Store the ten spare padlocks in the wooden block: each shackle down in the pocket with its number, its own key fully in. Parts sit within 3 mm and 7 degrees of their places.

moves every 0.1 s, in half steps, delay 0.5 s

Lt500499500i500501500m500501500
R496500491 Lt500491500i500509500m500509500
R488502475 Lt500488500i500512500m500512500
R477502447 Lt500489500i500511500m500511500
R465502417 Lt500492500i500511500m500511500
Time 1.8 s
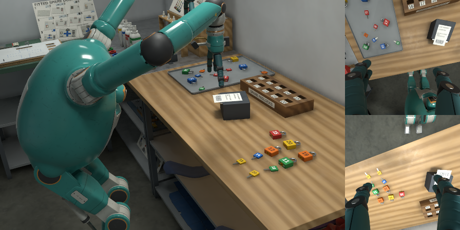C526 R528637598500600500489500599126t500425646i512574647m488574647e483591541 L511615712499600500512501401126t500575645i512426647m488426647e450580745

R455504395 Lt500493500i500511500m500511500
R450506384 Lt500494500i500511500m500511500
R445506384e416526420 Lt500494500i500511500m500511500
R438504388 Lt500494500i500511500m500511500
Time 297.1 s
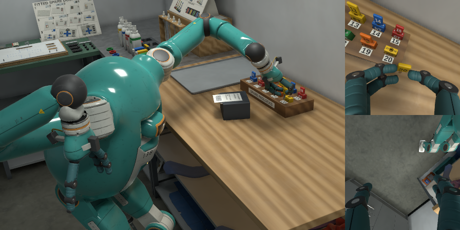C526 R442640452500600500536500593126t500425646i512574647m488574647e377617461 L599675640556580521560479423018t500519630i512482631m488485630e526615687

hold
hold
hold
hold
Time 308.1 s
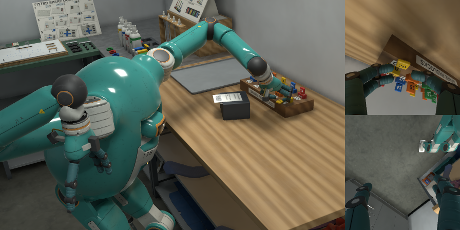C526 R442640452500600500536500593126t500425646i512574647m488574647e377617461 L597687650548577542420519557032t500525629i512476631m488476630e530620685

Lt500499499i500503499m500502499
Lt500496499i500504499m500503499
Li500504499m500503499
L500498500i500505499
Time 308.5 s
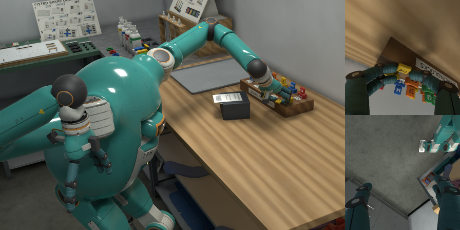C526 R442640452500600500536500593126t500425646i512574647m488574647e377617461 L597688650548577542420519557021t500520630i512482631m488483631e531620685

L500492500m500502500
L502484499t500498499i500504499m500500501
L503476501495492494500
L504470503487480486500
L504472505476466476500
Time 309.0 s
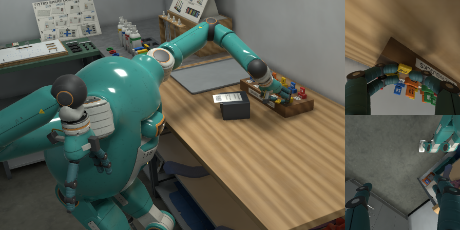C526 R442640452500600500536500593126t500425646i512574647m488574647e377617461 L597688650548577542420519557018t500520629i512483631m488487629e531620685

L507476506465454468500
L510482506458446462500
L510486506454440460500
L511488508453438460500i500504498m500501499
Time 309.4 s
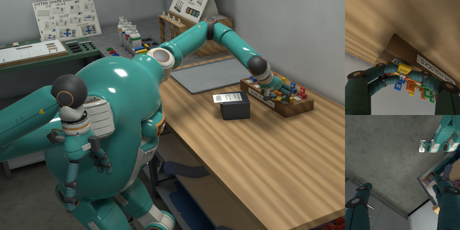C526 R442640452500600500536500593126t500425646i512574647m488574647e377617461 L597684650549576542418523552018t500520629i512484631m488487630e530619685

L511486508450438459500t500497499
L511486508448440460500i500505498
L511486508448440460500m500501500
L511486508446440461500t500496498
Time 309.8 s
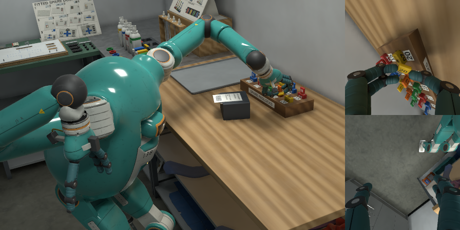C526 R442640452500600500536500593126t500425646i512574647m488574647e377617461 L599679652554574539418557504018t500520629i512484631m488487630e527617687

L510488506445442462500t500495498i500506498m500502500
L510488506445442462500
L511488508443442463500
L511486508441444464500
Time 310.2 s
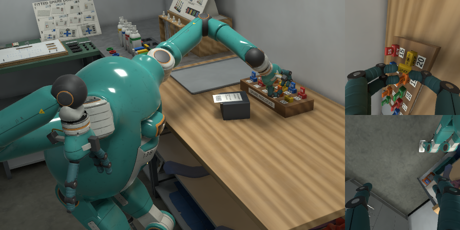C526 R442640452500600500536500593126t500425646i512574647m488574647e377617461 L602676653559572537450568446018t500520630i512484631m488488629e524615689

L509486509441444464500
L508490507442446466500
L510494506445450468500
L507504506455460475500
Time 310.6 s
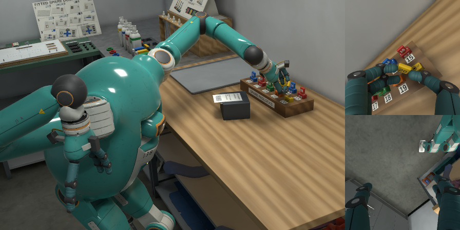C526 R442640452500600500536500593126t500425646i512574647m488574647e377617461 L604673655564569534494549413017t500520630i512483632m488489629e522614690

L504514505467472482500
L503516501481484491500t500497499i500507497
L502514499492494497500t500498499i500506497m500499500
L500510500
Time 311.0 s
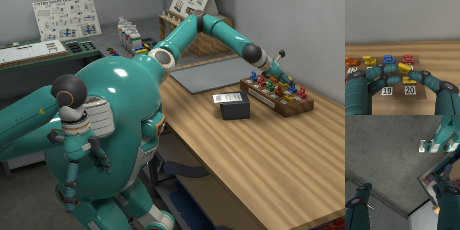C526 R442640452500600500536500593126t500425646i512574647m488574647e377617461 L606671656569566531539503408016t500520630i512483632m488489629e519612692

Lm500499501
hold
hold
hold
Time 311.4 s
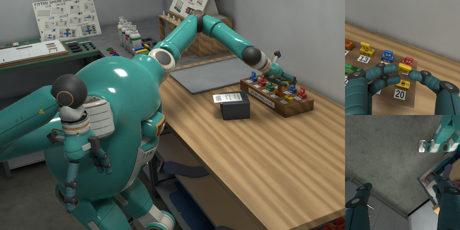C526 R442640452500600500536500593126t500425646i512574647m488574647e377617461 L607673657571564530554478419016t500520630i512483632m488489629e518612692

L497504495499500498500
L495508485500498496500
L493514477501498493500
L492516473499498494500
L493514481500498496500
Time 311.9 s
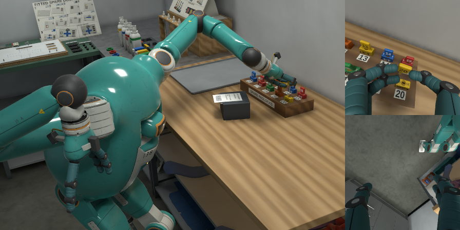C526 R442640452500600500536500593126t500425646i512574647m488574647e377617461 L607674657571564530554478419017t500520630i512484631m488488630e519613692

L496510491
L499506498
hold
hold
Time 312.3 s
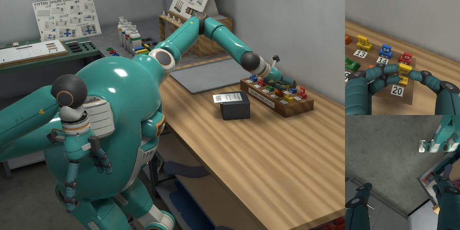C526 R442640452500600500536500593126t500425646i512574647m488574647e377617461 L606676653573562530554476419017t500520630i512484631m488488630e521614691

L500500500
hold
hold
L500502500
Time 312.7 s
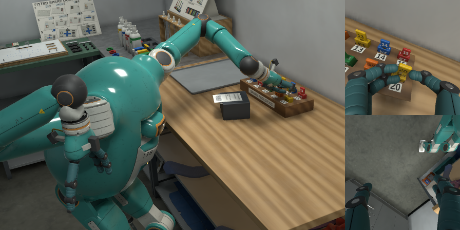C526 R442640452500600500536500593126t500425646i512574647m488574647e377617461 L605678652573560531554475420017t500520630i512484631m488488630e523617690

L500502500500498500500
L502506499
L502508499
L500512500
L499510498
L499510498498502501500
L499510498e501494497
L498510501500502500500
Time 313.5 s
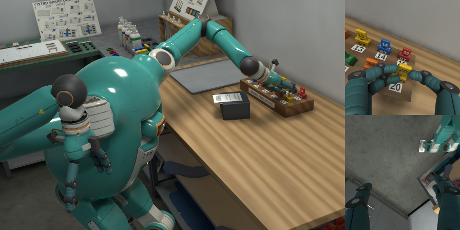C526 R442640452500600500536500593126t500425646i512574647m488574647e377617461 L605679651573560532555476420017t500520630i512484631m488488630e523617690

L499508498
L497512499500502500500
L499512498
L499508498500502500500
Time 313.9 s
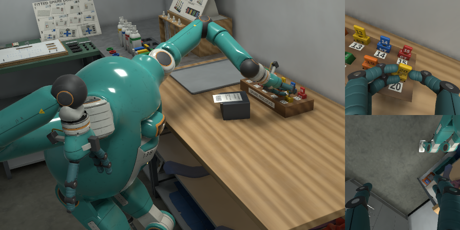C526 R442640452500600500536500593126t500425646i512574647m488574647e377617461 L605681651573561531555475420017t500520630i512484631m488488630e524618690

hold
hold
hold
Lt500499499i500502499
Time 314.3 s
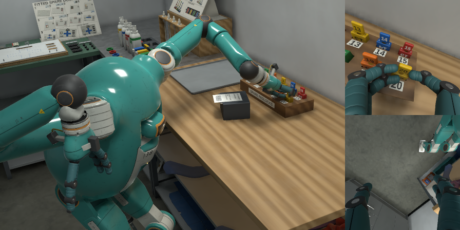C526 R442640452500600500536500593126t500425646i512574647m488574647e377617461 L605684651574561530553475419017t500520630i512484631m488488630e524618690

Lt500499500i500501500
Lt500502500i500498500m500498500
Lt500503500i500497500m500497500
Lt500504500i500496500m500495500
Lt500504500i500495500m500491500
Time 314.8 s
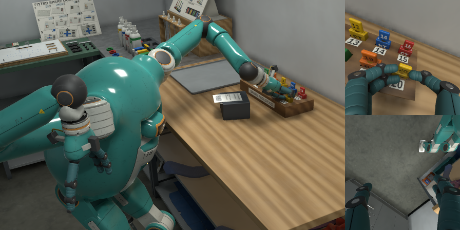C526 R442640452500600500536500593126t500425646i512574647m488574647e377617461 L605684651574561529553475419017t500520630i512484631m488488630e524618690

Lt500501499
hold
Lt500498500
Li500500499
L500498500
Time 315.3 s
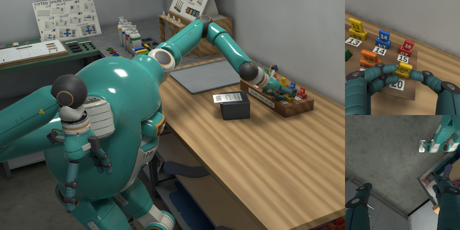C526 R442640452500600500536500593126t500425646i512574647m488574647e377617461 L605684651574561529553475419023t500523630i512481631m488486630e524618690

L498496501
L496488500
L494476496
L492462497
L489448501
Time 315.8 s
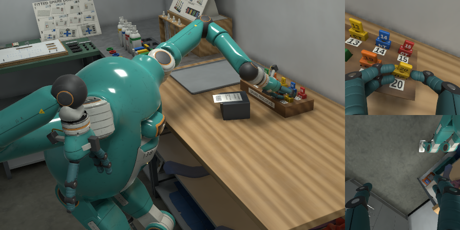C526 R442640452500600500536500593126t500425646i512574647m488574647e377617461 L605684651574561529553475419028t500524630i512478631m488478630e524618690

L478442506
L467438514
L452438520
L439442526
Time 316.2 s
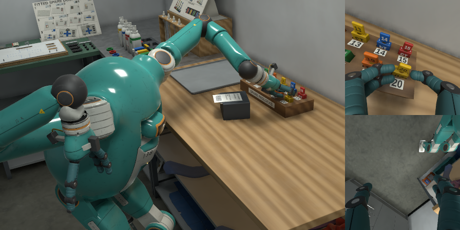C526 R442640452500600500536500593126t500425646i512574647m488574647e377617461 L604680650574561529553475419028t500523630i512478630m488478630e522616690

L436448528
L439456526
L452466520
L468476513
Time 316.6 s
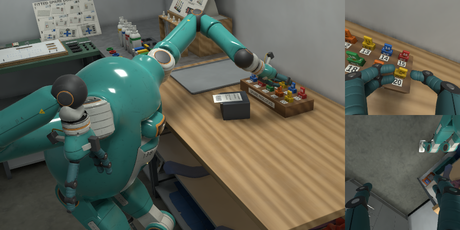C526 R442640452500600500536500593126t500425646i512574647m488574647e377617461 L598667653574561529553475419028t500523630i512478630m488478630e512608694

L484486508
L495496503
hold
hold
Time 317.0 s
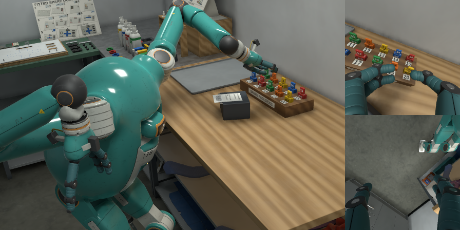C526 R442640452500600500536500593126t500425646i512574647m488574647e377617461 L584657658574561529553475419028t500523630i512478630m488478630e495599696

L500500500
hold
hold
hold
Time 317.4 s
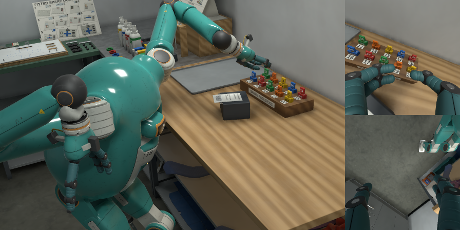C526 R442640452500600500536500593126t500425646i512574647m488574647e377617461 L581654660574561529553475419028t500523630i512478630m488478630e491598697

hold
hold
hold
hold
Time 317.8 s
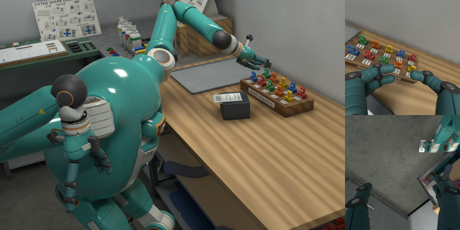C526 R442640452500600500536500593126t500425646i512574647m488574647e377617461 L581654660574561529553475419028t500523630i512478630m488478630e492598697

hold
hold
hold
hold
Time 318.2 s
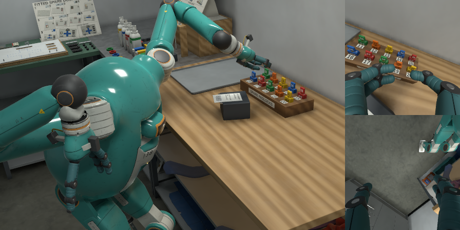C526 R442640452500600500536500593126t500425646i512574647m488574647e377617461 L581654660574561529553475419028t500523630i512478630m488478630e492598697

done
